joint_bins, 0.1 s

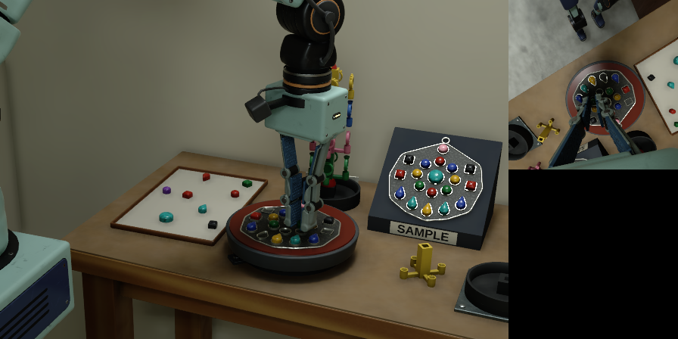R joints 17 38 -16 101 14 43 -22, 467 -244 74, -1 0 -100, 31 95 0, 13. Torso joints 411. Base. Camera -564 -524 575, 88 30 -38, 33 -94 2

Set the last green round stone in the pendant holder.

128 129 128 128 128 127 128 17 128 128 128 128
